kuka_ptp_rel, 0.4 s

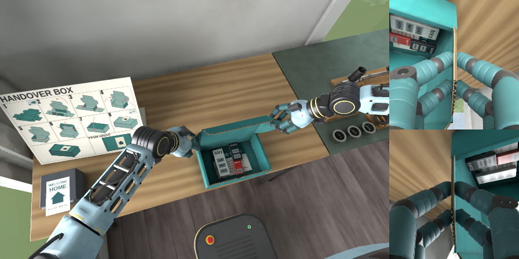R joints 67 58 -102 103 80 -32 -111, 467 -153 962, 25 48 -84, -91 42 -3, 0, tips 19 -7 131, 19 6 130, -19 7 131, -19 -6 130. L joints 40 52 -66 99 75 -48 -123, 477 142 962, 21 -50 -84, 93 36 2, 0, tips 18 7 130, 19 -6 130, -19 -7 131, -19 5 130. Torso joints 877. Base. Camera 231 214 1607, 40 -14 -91, -28 -96 2

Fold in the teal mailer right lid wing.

R: PTP_REL {A1 -15.08, A2 -3.78, A3 10.48, A4 10.55, A5 -42.68, A6 -20.06, A7 57.80}
R: SET_ring({ring_x 0.0, ring_y -1.3, ring_z 1.4})
L: PTP_REL {A1 -12.31, A2 -4.50, A3 4.73, A4 11.87, A5 -40.88, A6 -9.58, A7 52.89}
L: SET_index({index_x 0.0, index_y -0.9, index_z 1.4})
